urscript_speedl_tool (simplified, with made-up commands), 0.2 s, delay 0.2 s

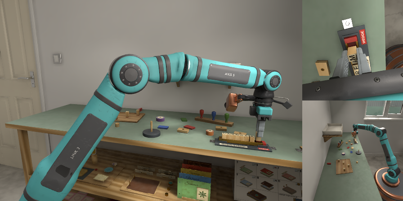R 455 301 763, 0 100 1, -31 0 -95, 19. Base. Camera 1163, 0 20 98, 100 1 0

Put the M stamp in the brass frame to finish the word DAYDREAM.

speedl(in_tool([-0.009, 0.002, 0.025, -0.01, 0.00, -0.04]), a=5)
rq_move(255)
set_base([0.000, 0.000, 0.00])
